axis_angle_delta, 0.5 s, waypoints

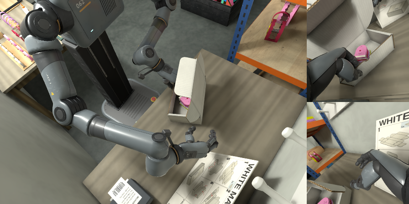R 673 -163 157, -18 82 -55, 98 21 -1, 51, tips 17 13 124, 27 80 125, 6 80 124, -13 40 67. L 446 5 57, 14 1 -99, -97 -18 -14, 0, tips 17 -38 123, 24 -53 123, 6 -49 124, -14 -43 56. Base. Camera 741 -409 869, -37 32 -87, 82 55 -15

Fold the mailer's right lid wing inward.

right position: 0.4 -0.9 0.0; rotation: -0.96 0.05 -0.27 0.1; gripper: 5.1; thumb: 0.0 0.1 0.0; index: 0.0 0.1 0.1; middle: 0.0 0.0 0.1; ring: 0.0 0.0 0.0
left position: -0.1 0.0 -0.1; rotation: 0.04 0.00 -1.00 10.7; thumb: 0.3 -3.1 -1.6; index: -0.1 1.4 -0.7; middle: 0.0 1.3 -0.8; ring: 0.0 0.0 0.0
base: 0.0 0.0 0.0
